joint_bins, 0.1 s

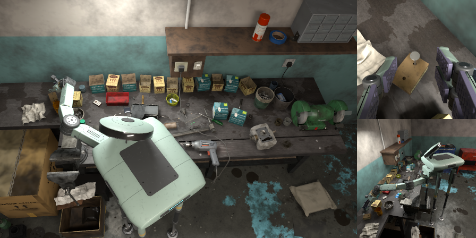R joints -40 111 108 72 110 55 -71, 1010 134 149, 68 32 -66, 43 -90 1, 50. Torso joints 619. Base. Camera -501 293 1757, 41 -38 -83, -59 -80 7

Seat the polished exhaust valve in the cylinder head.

129 127 129 126 128 127 129 106 129 128 128 128
